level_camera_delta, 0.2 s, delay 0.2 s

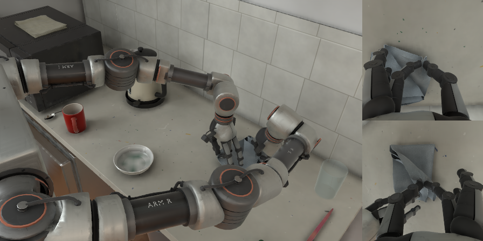R 275 769 807, -5 92 40, 63 34 -70, 0, tips 0 -7 145, 23 78 145, 0 10 147, -23 78 145. L 145 804 849, 0 100 0, -63 0 77, 0, tips 0 8 145, 23 -78 145, 0 -8 147, -23 -78 145. Base. Camera 857, 1 61 79, 100 -1 0

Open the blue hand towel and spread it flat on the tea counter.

R500500500t500532477i500501500m500452460r500500500 L501491500500500500500t500466477i500500500m500547461r500500500 B500500500
